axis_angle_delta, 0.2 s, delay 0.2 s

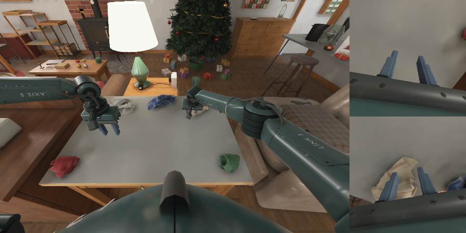R 685 -100 789, 42 -4 -91, 8 100 -1, 40. L 439 261 902, 0 0 -100, -1 100 0, 40. Base. Head 0 45. Camera 111 0 1320, 71 0 -71, 0 -100 0

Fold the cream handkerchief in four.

right position: 0.1 0.1 -1.2
left position: 0.0 0.0 0.0
base: 0.0 0.0 0.0
